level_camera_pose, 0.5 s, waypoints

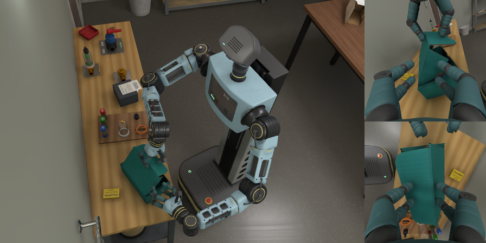R -79 1290 688, -19 98 -11, -84 -22 -50, 42, tips 18 -30 131, 19 29 131, -19 30 131, -19 -29 131. L -42 1329 566, -62 20 76, 75 42 51, 43, tips 19 31 131, 19 -29 131, -19 -29 131, -19 28 131. Base. Camera 1470, 4 82 57, 100 -5 0
R480822422481598489416478450042t500500500i500500500m500500500r500500500 L490832391438520576575542551043t500500500i500500500m500500500r500500500 B500500500

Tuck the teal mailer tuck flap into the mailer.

R480823422481598489416478450042t500501500m500499500 L484831387429532562569512572041t500498500
